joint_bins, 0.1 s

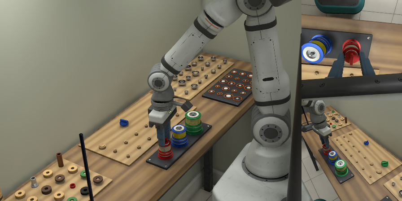R joints -20 3 137 0 40 -166, 369 115 76, 1 0 -100, -12 99 0, 33. Torso joints 370. Camera -362 1234 994, 49 -71 -50, -84 -53 -7

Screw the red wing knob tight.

128 128 128 128 128 128 52 128
